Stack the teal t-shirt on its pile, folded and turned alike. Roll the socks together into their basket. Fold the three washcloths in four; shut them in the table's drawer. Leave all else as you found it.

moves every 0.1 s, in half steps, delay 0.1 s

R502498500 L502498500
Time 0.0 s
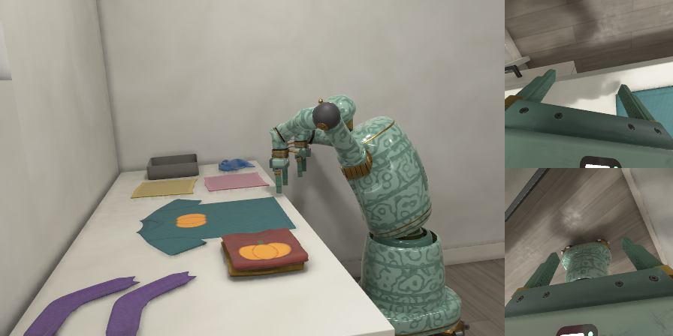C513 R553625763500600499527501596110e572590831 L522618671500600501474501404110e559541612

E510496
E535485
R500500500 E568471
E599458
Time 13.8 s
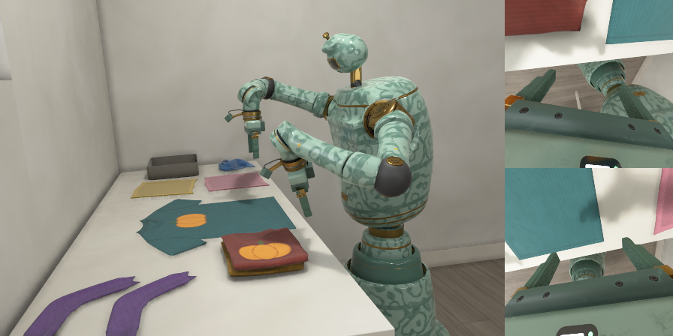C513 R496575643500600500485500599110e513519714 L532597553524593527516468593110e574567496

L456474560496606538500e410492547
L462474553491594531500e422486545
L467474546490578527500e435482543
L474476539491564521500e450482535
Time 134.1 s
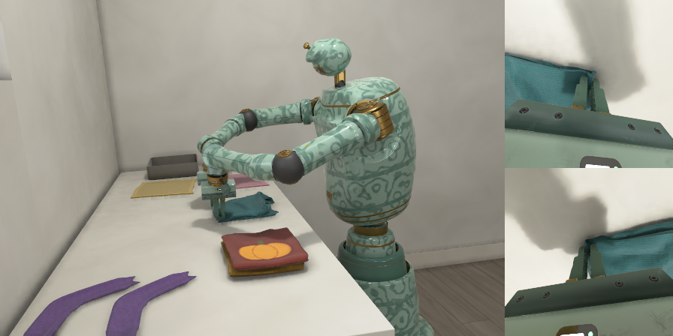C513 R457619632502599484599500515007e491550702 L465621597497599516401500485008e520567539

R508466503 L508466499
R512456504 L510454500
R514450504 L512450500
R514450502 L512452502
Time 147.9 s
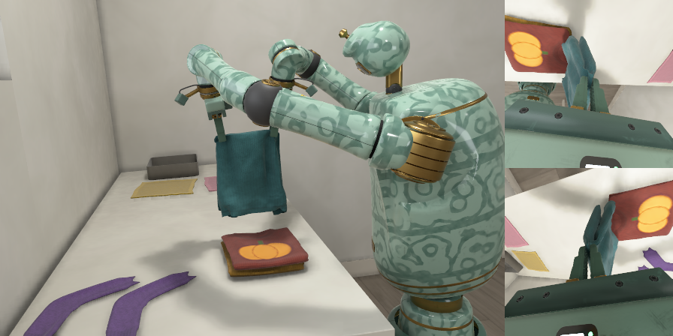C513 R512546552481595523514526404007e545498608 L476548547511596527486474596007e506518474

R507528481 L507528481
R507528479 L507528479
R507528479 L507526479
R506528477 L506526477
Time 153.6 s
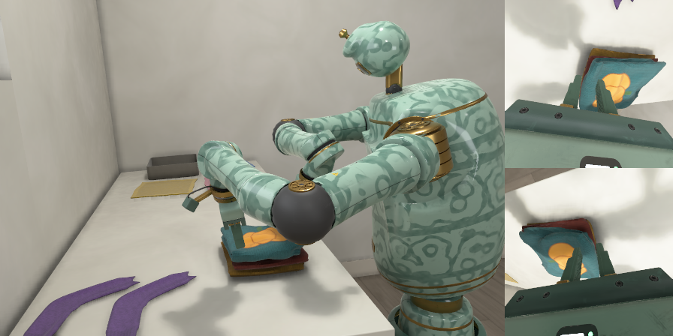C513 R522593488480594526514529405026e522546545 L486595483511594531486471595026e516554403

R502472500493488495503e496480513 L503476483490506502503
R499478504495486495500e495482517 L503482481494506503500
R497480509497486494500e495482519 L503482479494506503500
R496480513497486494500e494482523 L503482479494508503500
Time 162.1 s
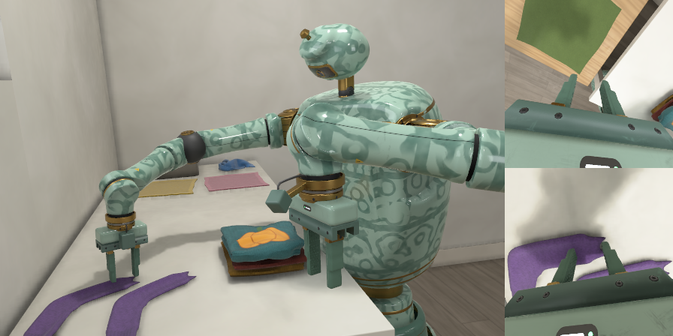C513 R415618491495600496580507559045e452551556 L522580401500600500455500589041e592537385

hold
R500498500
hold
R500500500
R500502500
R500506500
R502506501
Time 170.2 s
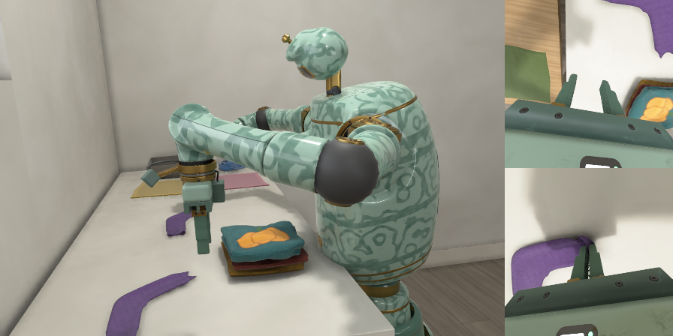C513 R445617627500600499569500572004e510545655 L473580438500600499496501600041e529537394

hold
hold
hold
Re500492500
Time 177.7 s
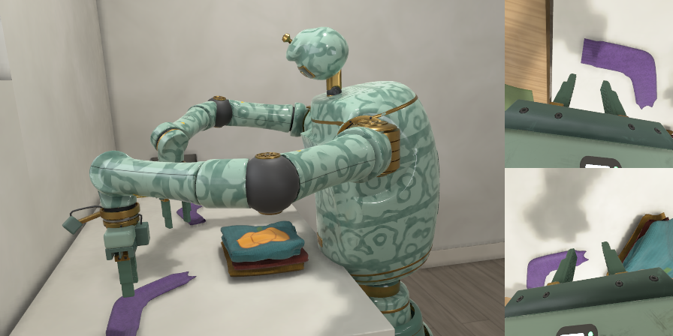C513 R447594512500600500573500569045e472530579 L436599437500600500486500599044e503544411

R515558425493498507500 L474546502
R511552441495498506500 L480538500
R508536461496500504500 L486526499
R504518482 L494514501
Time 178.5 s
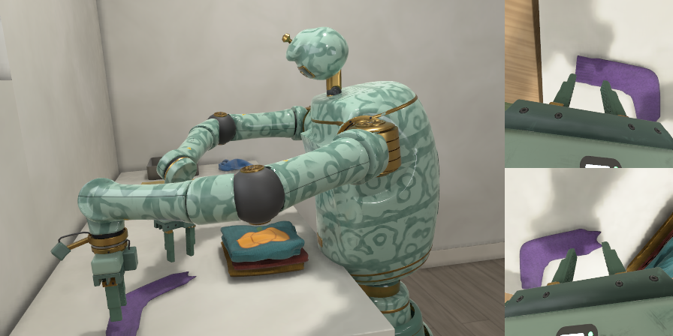C513 R450608494496600495573506568045e474540565 L429610437500600500486500599044e499550417

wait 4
R500506500 L500504498
R500514500 L500512496502498500500
R498522498500500502500 L500520496504498500500
R498526496 L501524494506500501500
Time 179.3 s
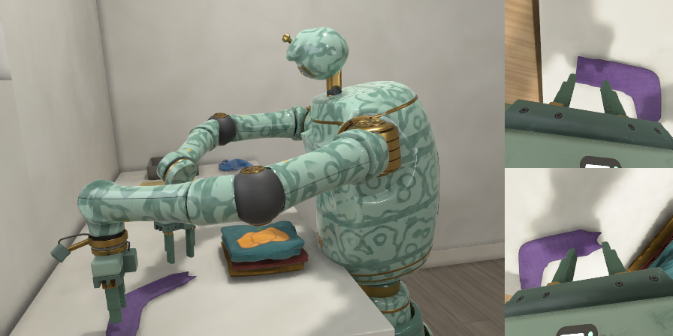C513 R450609494496600495573506568045e474541564 L429612437500600500485500599044e499551417

R498530496 L501526492
R498528496 L501526492504500502500
R498522498 L500520496504500502500
R500514498 L502514496
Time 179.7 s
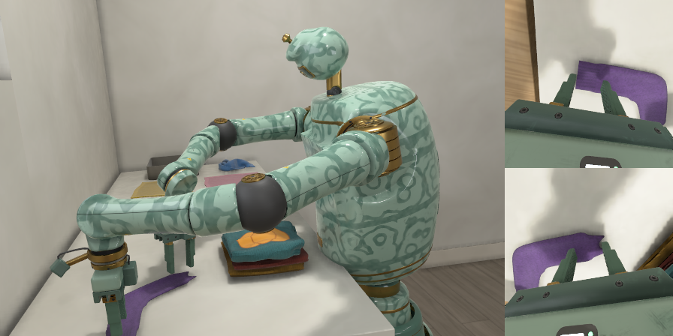C513 R449616493495600495573507568045e474545563 L429617435500600504485496599044e500554417

R500506500
hold
R502500500
hold
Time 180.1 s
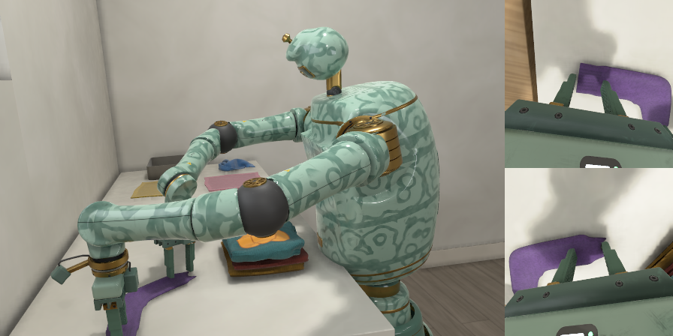C513 R449618493495600495573507568045e475547562 L429619435499600505485495599044e500555416

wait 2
L500500500
R500502500 L500502500
R500504500 L502506502
R500504500 L502506502
R502504500 L500506500
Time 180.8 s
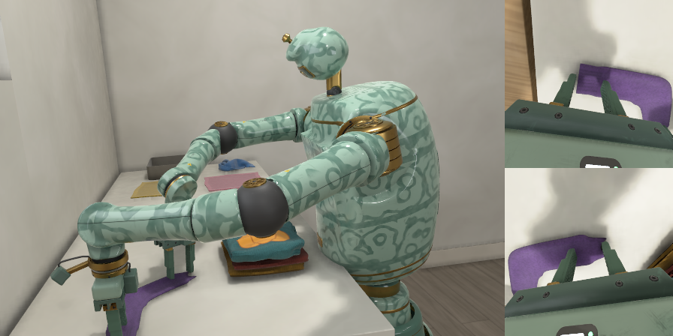C513 R449618493495600495573507568045e475547562 L429620435499600505485495599044e500555416

R502504500 L500504500
R502504500 L502504502
R500504500 L502506502
R500504500 L502506500
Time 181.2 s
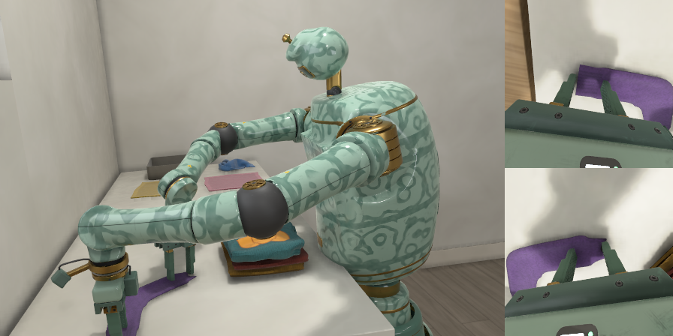C513 R449620493495600495573507568045e475548562 L429621435499600505485495599044e500556417

R500504500 L500506500
R502504500 L500504500
R502504500 L502506500
R500506500500498500495 L502506502502500500496
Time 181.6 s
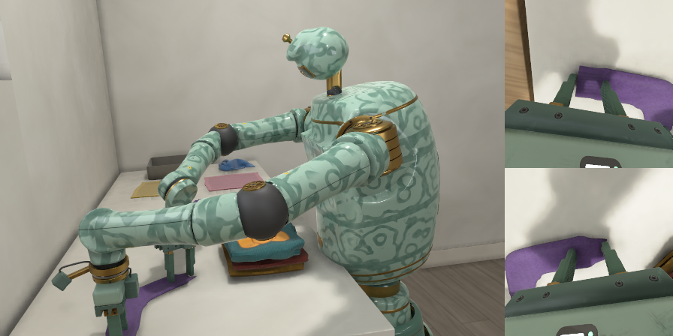C513 R449620493495600495573507568045e475548562 L429623435499600505485495599044e500557417

R498506498 L500506504
R496504496500500500496 L499506506500500500495
R494504495 L499506508
R494504497500500502495 L499504510502500500495
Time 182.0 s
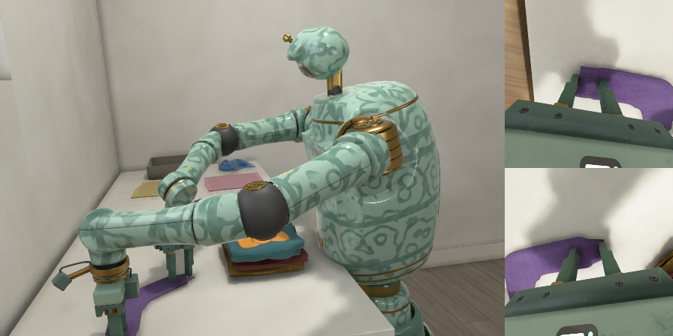C513 R449621493495600496572506569036e475549561 L429623435499600505485495599036e500557417

R496504498
R494502495498500502495 L499506506500500498495
R494504495498500500500 L499506508
R494504495500500500495 L499504508500500500496
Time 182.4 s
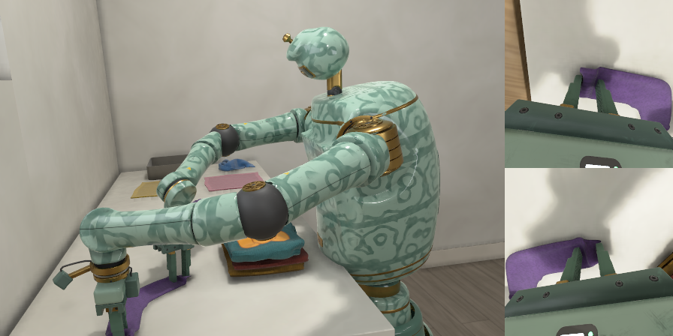C513 R448621492494600496572507569026e476549560 L429623436499600505485495599026e499557418

hold
R496504496498500500495 L500506504500500500495
R494502497498500500500 L499506506
R494504497500500500496 L499506506500500500496
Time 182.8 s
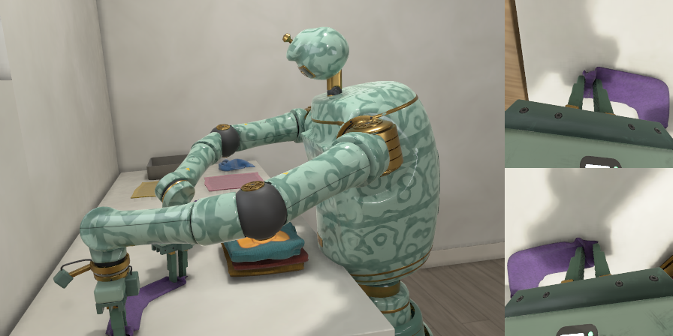C513 R447621491495600496572507569017e476549559 L429623437499600505485494599016e499557418

R494504495 L501504506
R494504495500500502494 L501506506500500500494
R494504495500500502494 L499506508500500498494
R496504496500500500495 L499506508
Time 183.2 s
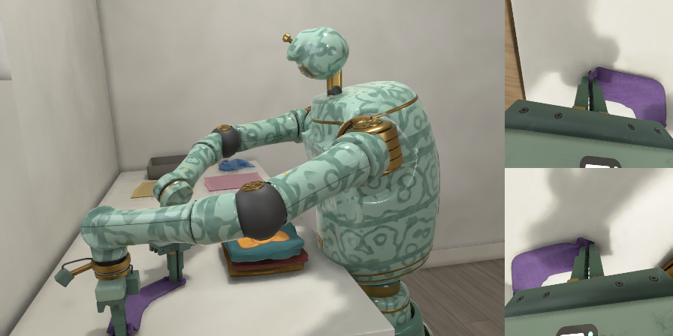C513 R446621490494600496572507569004e477549557 L429622439499600506485494599004e499557418

R496504496
hold
hold
hold
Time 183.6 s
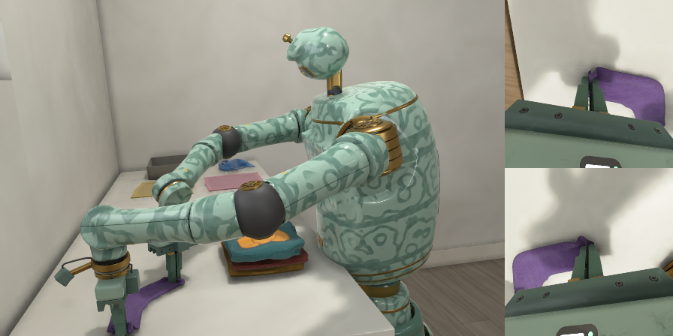C513 R445621490494600496572507569003e477550556 L428622439499600506485494599004e498557419

L500504500
R500506500 L500504500500500500500
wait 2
R500492500 L500492500
R500478500 L500478500
R498462502 L500460500
R500448502498502500500 L502448500
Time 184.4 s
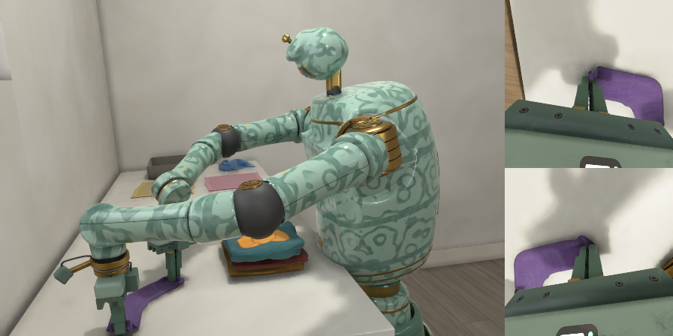C513 R445619490495600496572507569003e477548557 L428621439499600506485494599004e498556418

R500444500 L502442500
R500444500 L500444502
R500444500 L500446500
R500446500 L500446500498500500500
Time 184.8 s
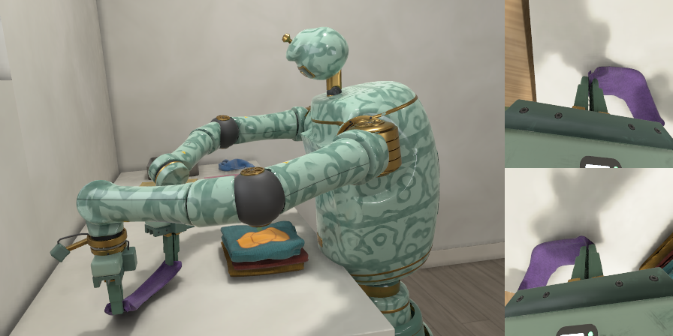C513 R445608490494600495573508568003e476541558 L428609439499600506485494599004e499550417

R500458500 L500456500
R500470500 L500470500
R500484500 L502486500
L502494500
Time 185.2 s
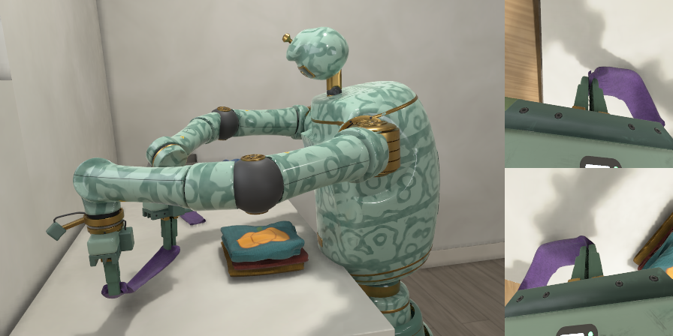C513 R445599490495600495572508568003e476536559 L428600439499600505485495599004e498545417

hold
hold
hold
hold
B500496500
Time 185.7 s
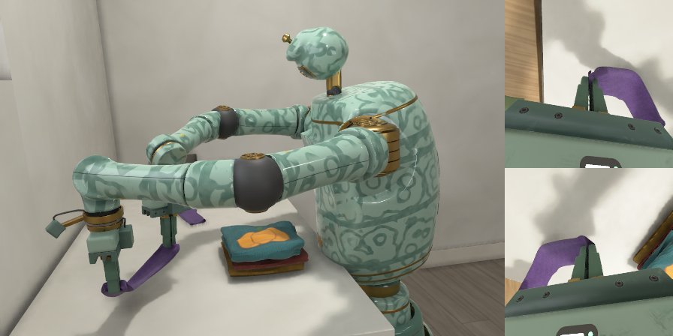C513 R445598490495600495572508569003e476535558 L428600439499600505485495599004e498545417

B499488502
B499476503
B498464504
B498454506
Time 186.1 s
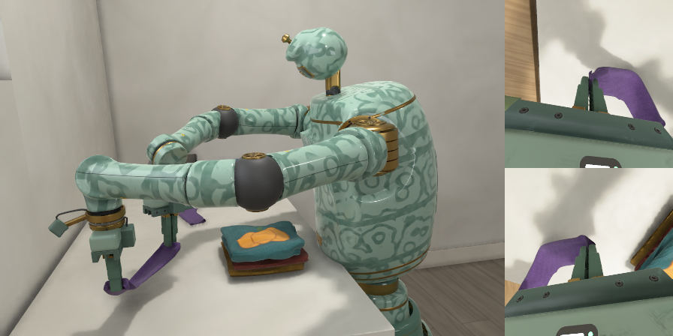C513 R445598493495600495572507569003e476535563 L428600443499600505485495599004e499545421

B497446507
B497440508
B497436508
B497434509
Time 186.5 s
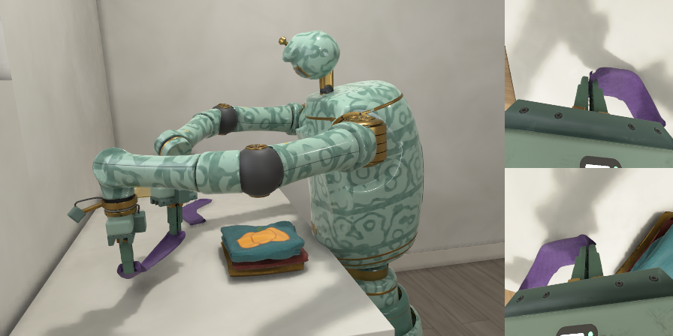C513 R445598513495600495571507570003e475535583 L429600463499600505483495598004e500545442

B497433509
B497435508
B497439508
B497445507
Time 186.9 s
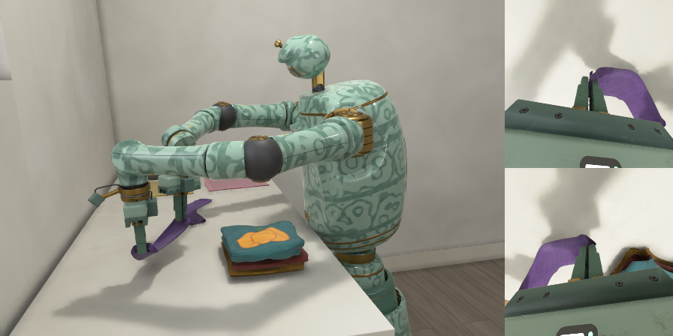C513 R444598538495600495569508572003e472535609 L430600487499600505480495598004e501545468

B497453506
B498463504
B499474503
B499485502
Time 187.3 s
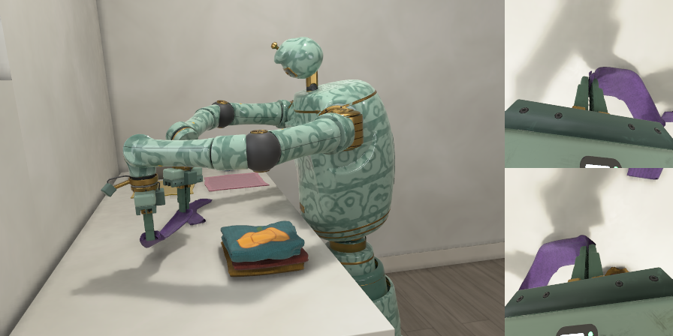C513 R443598557495600494568508573003e470535627 L430600506499600504478495598004e502545488

hold
hold
hold
hold
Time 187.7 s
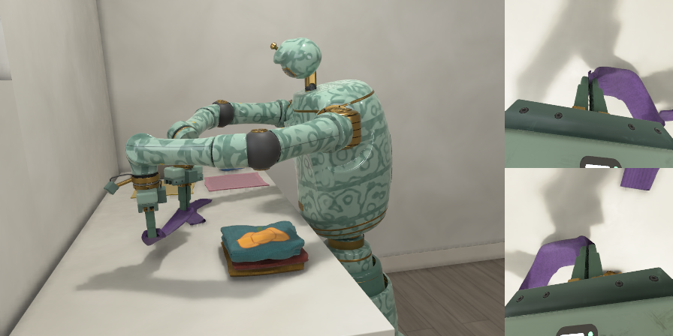C513 R443598560495600494567508573003e470535631 L430600508499600505478495597004e502545491

hold
hold
hold
R499498518500498500500 L501498518500498500500
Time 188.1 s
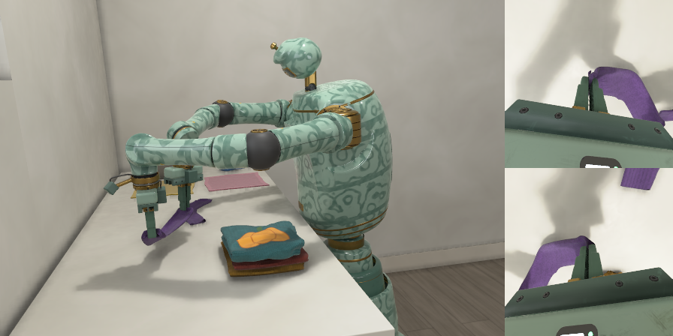C513 R443598560495600494567507573003e470535631 L430600508499600505478495597004e502545491

R498498538 L502498539
R494498560500496500500 L503498559500496500500
R494500572500494498500 L505498572500494500500
R493500580500494498500 L504498576500494500500
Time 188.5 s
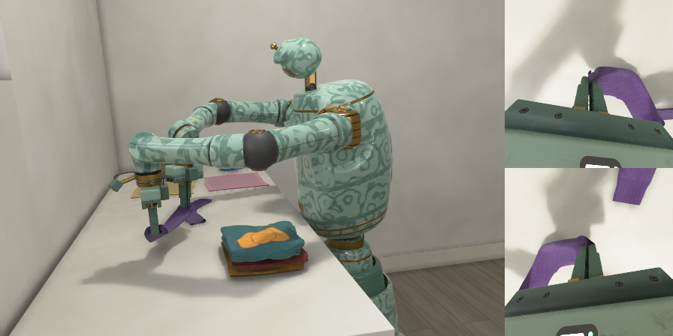C513 R442598569495600494566508575003e467534639 L430600517499600505476495597004e501545492

R495498580500494498500 L504496578500494500500
R493498578502492498500 L504496578500494500500
R493498578502492498500 L506498578500494500500
R493500580502494500500 L506500576502494500500
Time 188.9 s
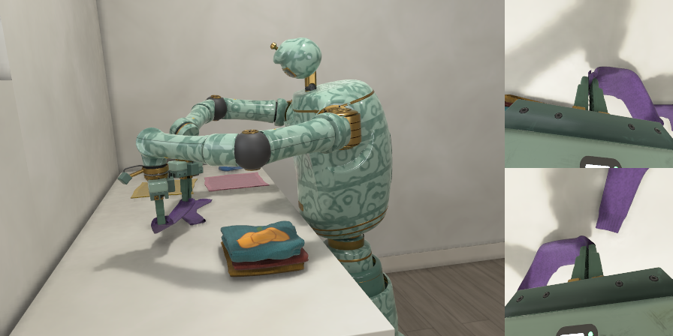C513 R441598585495600494562508578003e463532656 L431599534499600504471496596004e497546497

R495498580500494500500 L504498578502494500500
R493498578500494498500 L504498578500494500500
R493498578500494498500 L504498578500494500500
R493498578502494498500 L504498578500494500500
